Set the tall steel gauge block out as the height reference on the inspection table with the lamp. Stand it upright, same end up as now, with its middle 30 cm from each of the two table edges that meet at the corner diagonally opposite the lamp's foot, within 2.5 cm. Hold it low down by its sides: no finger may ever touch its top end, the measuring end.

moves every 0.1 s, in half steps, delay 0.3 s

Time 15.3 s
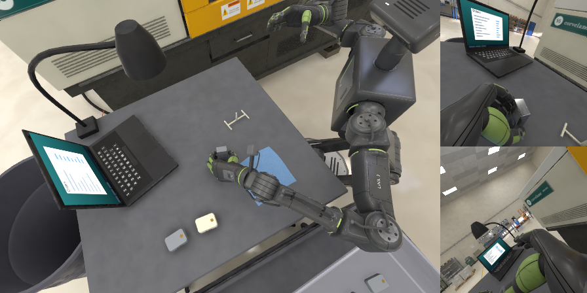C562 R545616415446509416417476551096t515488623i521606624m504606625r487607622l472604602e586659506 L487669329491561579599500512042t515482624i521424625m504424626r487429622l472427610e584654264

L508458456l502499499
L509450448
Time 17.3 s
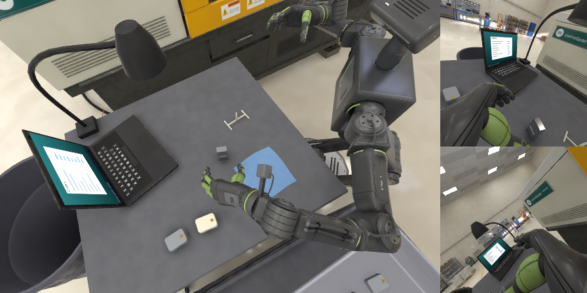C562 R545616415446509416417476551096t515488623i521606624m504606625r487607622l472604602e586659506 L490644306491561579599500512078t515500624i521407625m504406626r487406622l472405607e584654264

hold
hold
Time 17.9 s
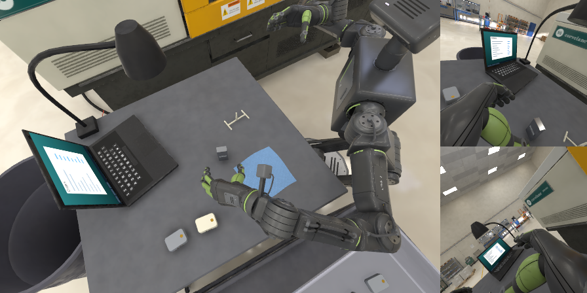C562 R545616415446509416417476551096t515488623i521606624m504606625r487607622l472604602e586659506 L490644306491561579599500512078t515500624i521407625m504406626r487406622l472405607e584654264

done
